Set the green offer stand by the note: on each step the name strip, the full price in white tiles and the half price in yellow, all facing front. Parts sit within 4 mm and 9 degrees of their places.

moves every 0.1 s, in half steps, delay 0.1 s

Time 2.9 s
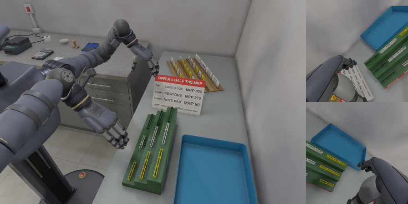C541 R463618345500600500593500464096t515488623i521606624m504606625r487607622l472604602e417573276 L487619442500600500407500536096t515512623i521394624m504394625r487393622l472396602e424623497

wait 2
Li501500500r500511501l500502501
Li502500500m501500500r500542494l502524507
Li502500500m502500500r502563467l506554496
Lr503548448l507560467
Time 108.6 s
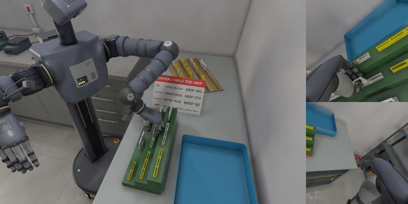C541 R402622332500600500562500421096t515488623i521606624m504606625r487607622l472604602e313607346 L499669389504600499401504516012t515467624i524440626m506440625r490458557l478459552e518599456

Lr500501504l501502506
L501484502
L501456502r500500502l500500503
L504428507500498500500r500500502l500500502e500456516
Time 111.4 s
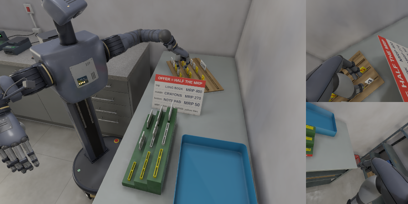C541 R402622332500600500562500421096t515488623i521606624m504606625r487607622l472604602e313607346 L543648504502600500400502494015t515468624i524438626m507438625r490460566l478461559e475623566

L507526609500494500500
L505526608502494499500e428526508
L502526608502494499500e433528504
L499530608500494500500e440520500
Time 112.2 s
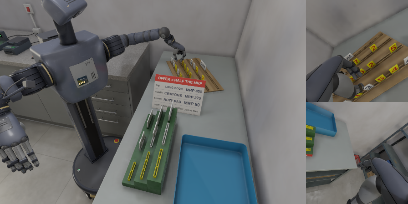C541 R402622332500600500562500421096t515488623i521606624m504606625r487607622l472604602e313607346 L543660550502600500401502487015t515468624i524438626m507438625r490460566l478461559e445633570

L489536606501494502500e468510496
L488536604503494500500e478510495
L490538600502494499500
L490542584
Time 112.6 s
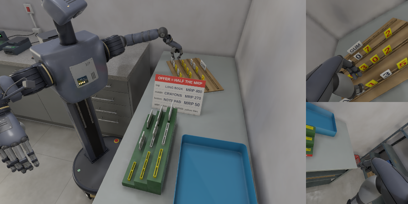C541 R402622332500600500562500421096t515488623i521606624m504606625r487607622l472604602e313607346 L541668572501600500401501483015t515468624i524438626m507438625r490460566l478461559e438635569

L492542559500498500500
L496532532
L499514511
hold
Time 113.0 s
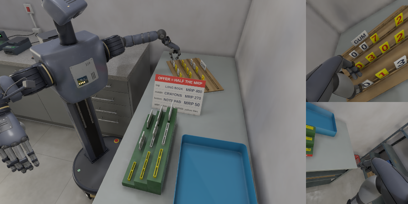C541 R402622332500600500562500421096t515488623i521606624m504606625r487607622l472604602e313607346 L540676584501600500402501482015t515468624i524438626m507438625r490460566l478461559e437637568

hold
hold
L500502500
L500518500
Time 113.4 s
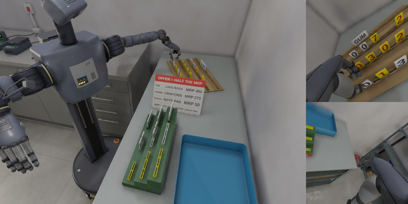C541 R402622332500600500562500421096t515488623i521606624m504606625r487607622l472604602e313607346 L540675583501600500402502482015t515468624i524438626m507438625r490460566l478461559e437637568

L500534500
L499540498
L499536498t500496500i500505500m500504500e498520491
L500524500t500495500i500506500m500505500
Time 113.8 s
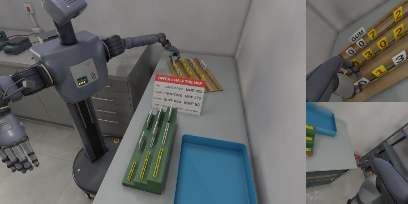C541 R402622332500600500562500421096t515488623i521606624m504606625r487607622l472604602e313607346 L540682583501600500402501482015t515468624i524438626m507438625r490460566l478461559e437639567

L500512500t500495500i500507499m500505500
Lt500495500i500507499m500505500
Lt500495500i500506500m500505500
Lt501500500i499500500m500505500
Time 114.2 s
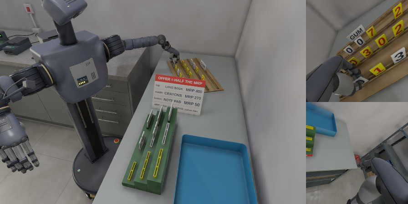C541 R402622332500600500562500421096t515488623i521606624m504606625r487607622l472604602e313607346 L540685583501600500402502482002t515463625i524446626m507445625r490460566l478461559e437641566

L500500500500498500500t501496499i499502499m499501500
Lt501490496i499504497m499502498r500500499l501500499
Lt501485494i499507497m499504497r500500497l501500497
L500496500t501485494i498508497m500506496
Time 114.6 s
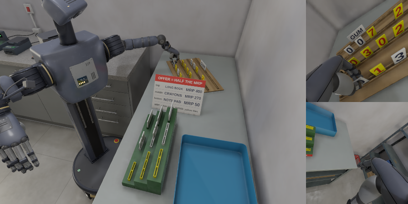C541 R402622332500600500562500421096t515488623i521606624m504606625r487607622l472604602e313607346 L540685583502600500402502481000t515461624i524447625m506446625r490460565l479461559e437641566

L500480500t501486495m500506497r500500497l501500497
L499458498r500500497
L500430494500502500500l500500498
L501408486500504500500r500500497l500500498e505470512
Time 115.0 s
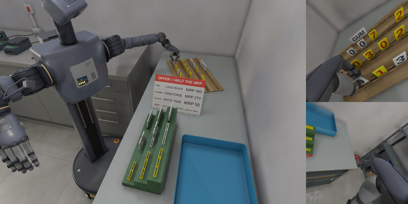C541 R402622332500600500562500421096t515488623i521606624m504606625r487607622l472604602e313607346 L539679583502600500402502481000t515461624i523447625m507446625r490460561l479460555e436639567

L501398470500506500500
L500402450500506500500r500499497l500499498
L498420426500506500500
L497440406500506500500e509484505
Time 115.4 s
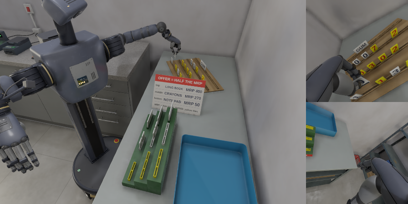C541 R402622332500600500562500421096t515488623i521606624m504606625r487607622l472604602e313607346 L540658575502600501401502485000t515461624i523447625m507446625r490460558l479460553e437632570

L498456395500506500500r500499499l500499499e515494503
L498464392500506500500
L497468390498506501500
L496468389498506501500r500499499
